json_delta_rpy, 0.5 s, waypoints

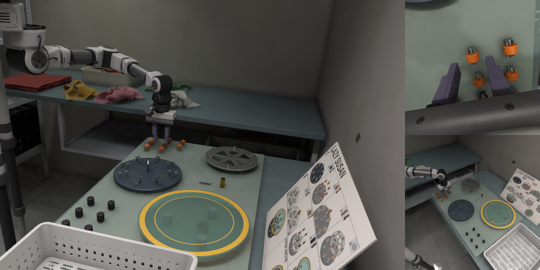R 686 -122 72, 0 0 -100, -80 60 0, 37. Base. Camera 313 -1303 579, 40 84 -36, 91 -40 7

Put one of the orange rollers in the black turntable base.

{"arm": {"position": {"x": 0.0, "y": 0.0, "z": -18.0}, "rotation": {"roll": -0.1, "pitch": -0.1, "yaw": -0.1}}}
